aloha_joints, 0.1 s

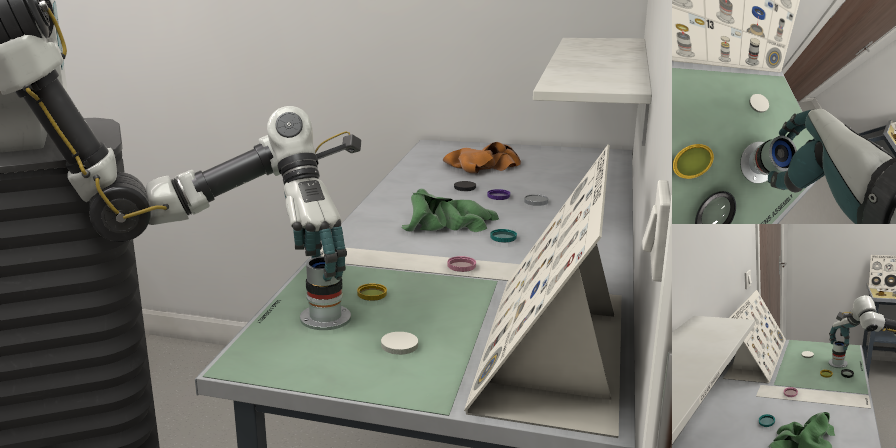R joints 18 -2 92 -40 -102 74, 447 -324 97, 0 0 -100, 8 -100 0, 57, tips 13 10 124, 24 82 125, 6 82 125, -10 42 56, -22 42 51. Torso joints 404. Base. Camera 159 -1483 604, 24 91 -34, 96 -27 -3
[0.307, -0.032, 1.611, -0.694, -1.787, 1.298, 0.60, 0.013, 0.010, 0.124, 0.024, 0.082, 0.125, 0.006, 0.082, 0.125, -0.010, 0.042, 0.056, -0.022, 0.042, 0.051, 0.404, 0.000, 0.000, 0.000]

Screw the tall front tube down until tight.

[0.187, 0.023, 1.797, -0.521, -1.602, 0.911, 0.65, 0.014, 0.007, 0.124, 0.024, 0.084, 0.125, 0.006, 0.085, 0.125, -0.010, 0.041, 0.061, -0.021, 0.040, 0.056, 0.403, 0.000, 0.000, 0.000]
